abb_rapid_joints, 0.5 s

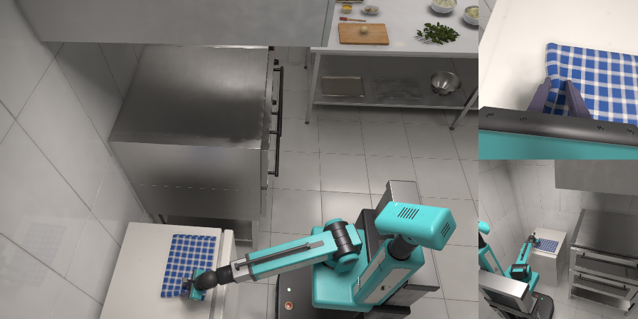R joints -18 80 52 -15 -48 25, 741 168 20, 58 -1 -82, -2 -100 0, 35. Torso joints 663. Camera 350 620 1744, 9 -58 -81, -99 -10 -5
MoveAbsJ [-17.7,80.5,51.8,-14.7,-47.7,25.3], vmax, fine, tool0;
g_MoveTo 34.7;
Set_torso [662.9];

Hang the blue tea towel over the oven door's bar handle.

MoveAbsJ [-15.9,80.2,48.7,-13.1,-47.3,22.7], vmax, fine, tool0;
g_MoveTo 15.4;
